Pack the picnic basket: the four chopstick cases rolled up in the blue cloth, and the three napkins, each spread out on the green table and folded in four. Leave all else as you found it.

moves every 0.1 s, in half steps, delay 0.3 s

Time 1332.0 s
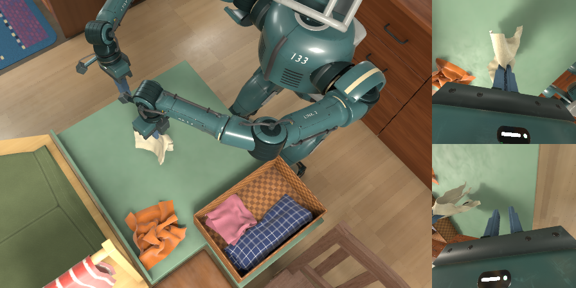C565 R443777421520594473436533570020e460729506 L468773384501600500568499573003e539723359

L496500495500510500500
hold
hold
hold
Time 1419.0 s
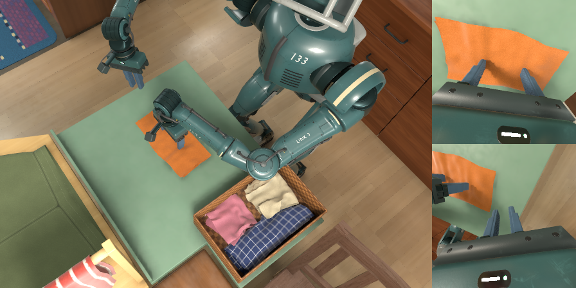C565 R450783432517596478410524536021e463731516 L478800395500600500437500578075e541758357

hold
hold
L500506500
L500512500
L500516500
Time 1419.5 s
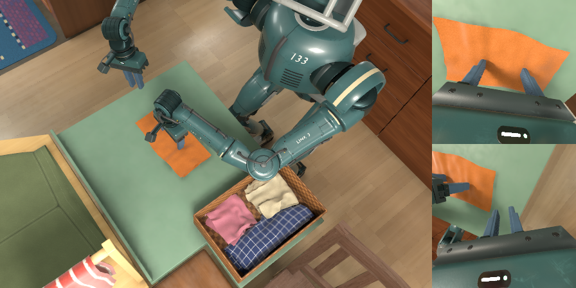C565 R450783432517596478410524536021e463731516 L478800395500600500437500578075e541758357

L500516500
L500516500
L500518500
L500516500
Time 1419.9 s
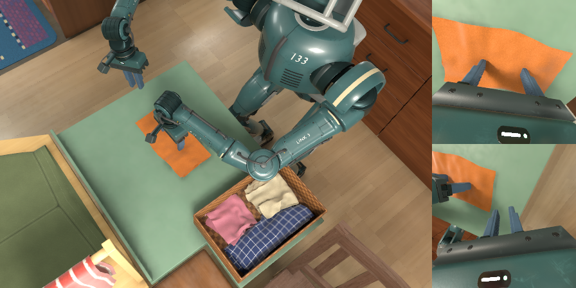C565 R450783432517596478410524536021e463731516 L478802395500600500437500578075e541759357

L500512500
hold
L500510500
hold
hold
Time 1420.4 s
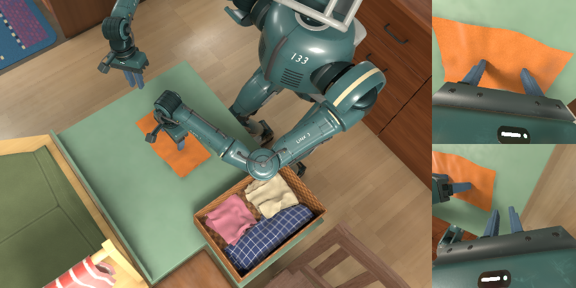C565 R450783432517596478410524536021e463731516 L478802395500600500437500578075e541759357

L500510500502500501495
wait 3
L500510500503500500495
hold
hold
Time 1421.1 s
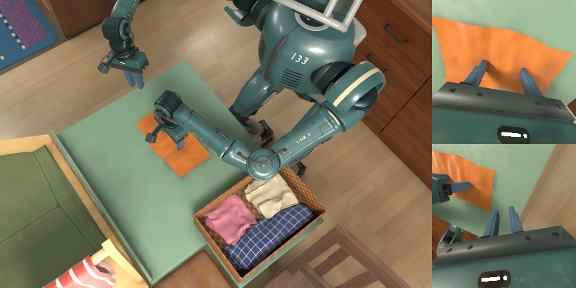C565 R450783432517596478410524536021e463731516 L478802395500600499437500578071e541759357

hold
L500510500502500501496
hold
L499510502502500501497
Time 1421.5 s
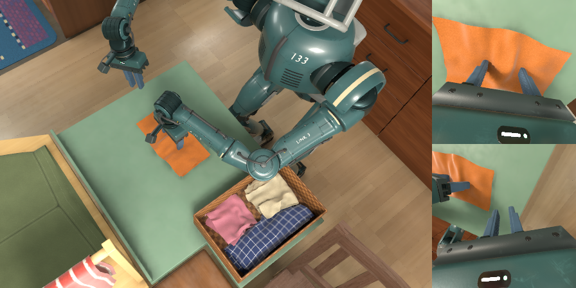C565 R450783432517596478410524536021e463731516 L478802395500600500437500578066e541759357

hold
L499510502502500501497
hold
hold
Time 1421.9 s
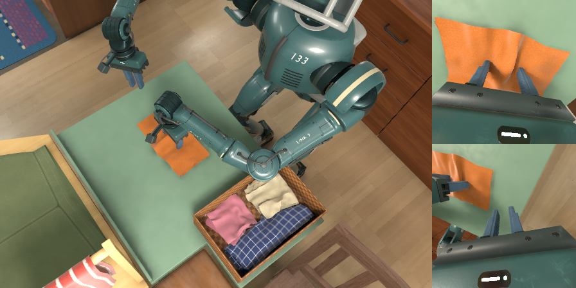C565 R450783432517596478410524536021e463731516 L478802394500600500437500578060e541759357

hold
L500510500503500500496
hold
hold
L499510502
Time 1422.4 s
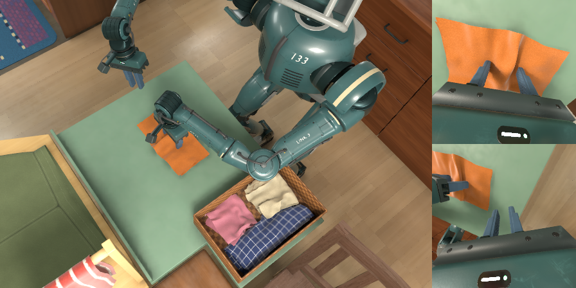C565 R450783432517596478410524536021e463731516 L478802395500600499437500578057e541759357

L499510502502500501495
hold
hold
hold
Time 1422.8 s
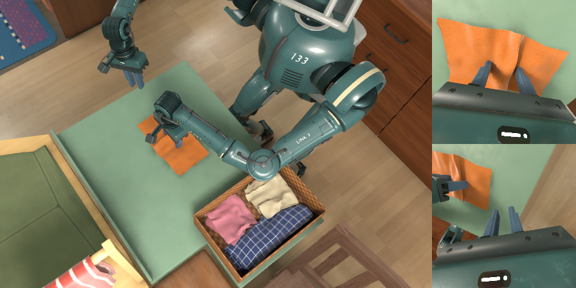C565 R450783432517596478410524536021e463731516 L478802395500600500437500578049e541759357

L500510500502500501495
hold
hold
hold
L499510502501500498496
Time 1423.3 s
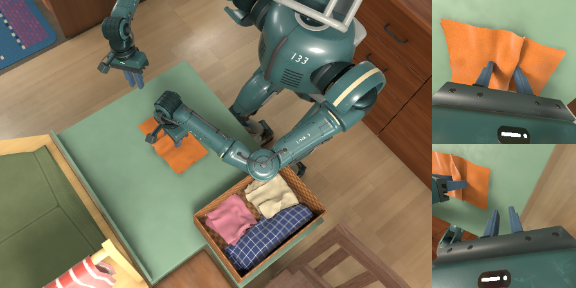C565 R450783432517596478410524536021e463731516 L478802394500600500437500578044e541759357

hold
hold
hold
hold
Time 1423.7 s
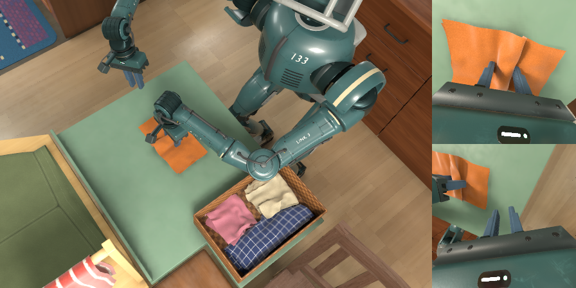C565 R450783432517596478410524536021e463731516 L478802394500600500437501577040e541759357

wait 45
L500508500502500501495
hold
L499510502
hold
L499510502500500500495
hold
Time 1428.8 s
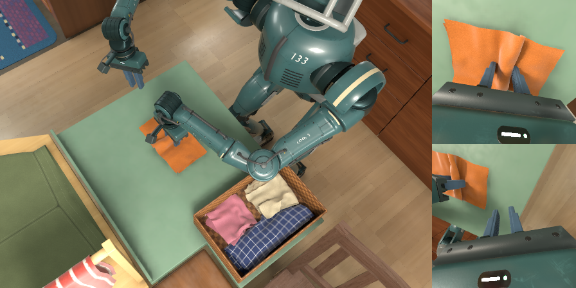C565 R450783432517596478410524536021e463731516 L478802394500600500437500578035e542759357

hold
hold
L502510501503500500496
hold
hold
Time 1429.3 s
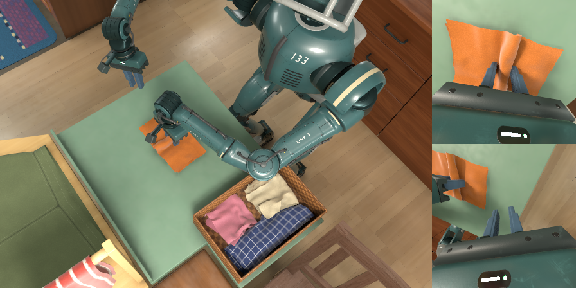C565 R450783432517596478410524536021e463731516 L478802395500600499437500577031e541759357

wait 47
L500510500500500500495
hold
hold
hold
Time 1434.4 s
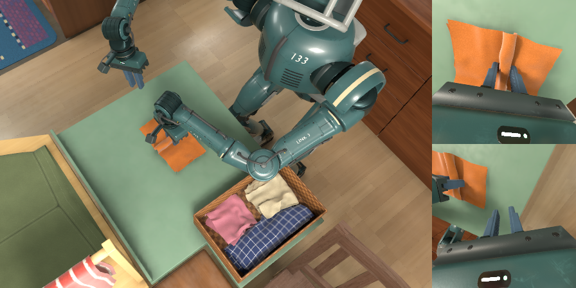C565 R450783432517596478410524536021e463731516 L478802395500600500437500577027e541759357

L502510501503500500495
hold
hold
hold
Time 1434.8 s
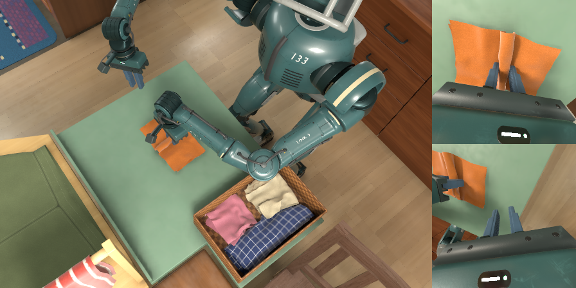C565 R450783432517596478410524536021e463731516 L478802394500600500437500578022e541759357

L500510500500500500495
hold
hold
hold
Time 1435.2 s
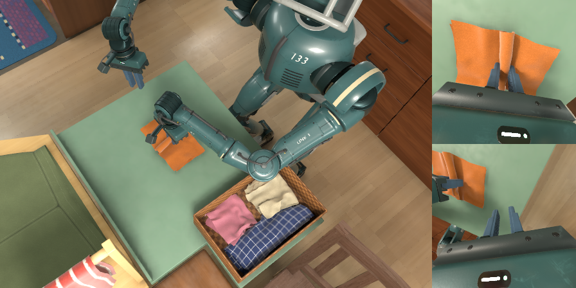C565 R450783432517596478410524536021e463731516 L478802394500600500437499578014e542760357

L500512500501500498496
L500510500
hold
L500510500500500500500
L500510500500500500496
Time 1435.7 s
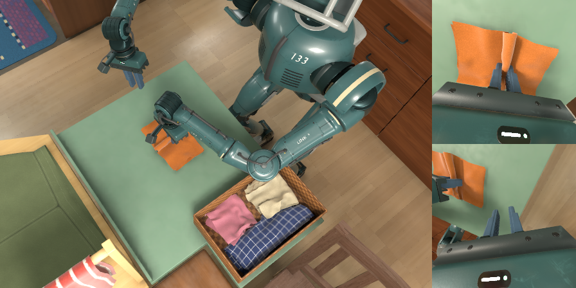C565 R450783432517596478410524536021e463731516 L478802395500600500437499578011e542760357

L500510500500500500504
L500512500500500500504
hold
L500510500501500498490
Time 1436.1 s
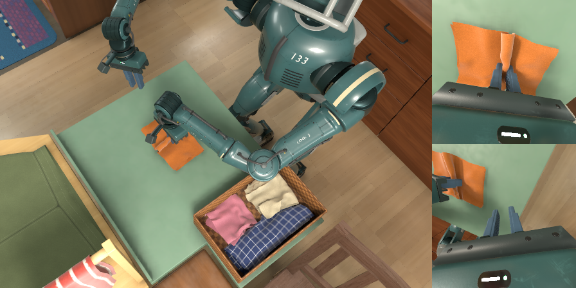C565 R450783432517596478410524536021e463731516 L478802395499600500437499578010e542760357

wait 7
L502506501498500499500
L502500501
L500490500
L500476500
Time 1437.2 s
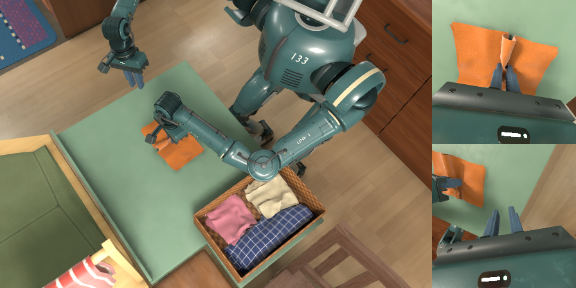C565 R450783432517596478410524536021e463731516 L478802395500600501437499578009e542760357

L500464500
L500460500
L500460500e492468497
L498460499498502499500e495456494
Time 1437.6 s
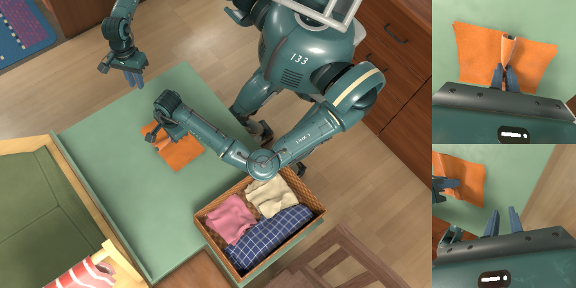C565 R450783432517596478410524536021e463731516 L478800394500600500437500578008e541758357

L497460498498506499500e495460496
L495460496500510500500e496470499
L496460495500514500500e497468498
L495462494500516500500e498458496
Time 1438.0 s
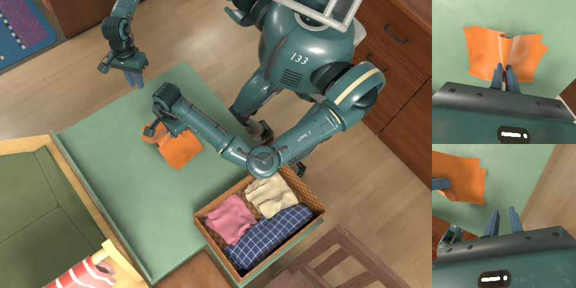C565 R450783432517596478410524536021e463731516 L478791394500600500438501578008e540752356

L493466490500524500500e501464496
L491472488500530500500
L490480490500532500500
L490484493500532500500
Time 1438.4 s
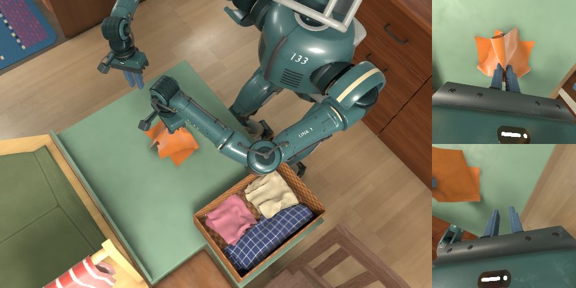C565 R450783432517596478410524536021e463731516 L477782394500600499445501584008e539744355

L492488491500532500500
L492488491500532500500
L492490491500532500500
L492492491500534500500
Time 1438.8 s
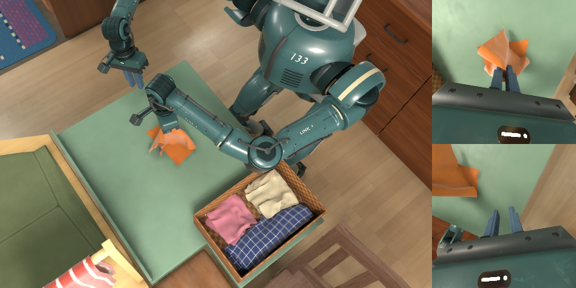C565 R450783432517596478410524536021e463731516 L475777391501600499466501594008e538740356

L493494490500534500500
L492494491500532500500
L492496491500532500500
L492498491502532501500
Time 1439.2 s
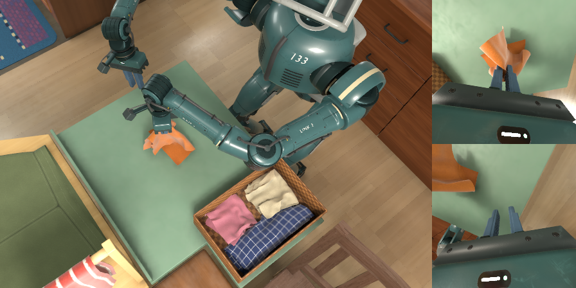C565 R450783432517596478410524536021e463731516 L473775389501600499491501600008e538738357

L492498491500532503500
L492498491499532502500
L492500491500532500500
L492500491500534500500
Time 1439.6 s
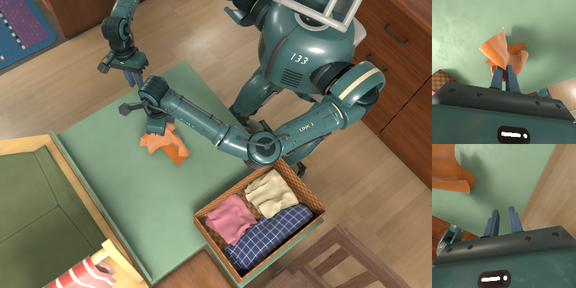C565 R450783432517596478410524536021e463731516 L471774388501600500515500599008e538737357

L493500492500534500500
L493500492500532500500e498490503
L492500491500532500500
L492498491500532500500
